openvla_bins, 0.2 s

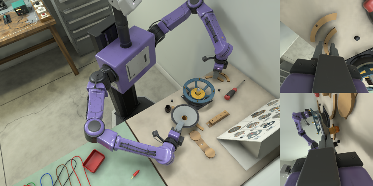R 212 165 1015, 49 -56 67, -3 76 65, 7. L 478 -115 1236, 10 59 80, -35 77 -53, 28. Base. Camera 1000, -10 -59 -80

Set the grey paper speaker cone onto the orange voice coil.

129 132 134 128 128 128 11 128 128 128 128 128 128 75 128 128 128
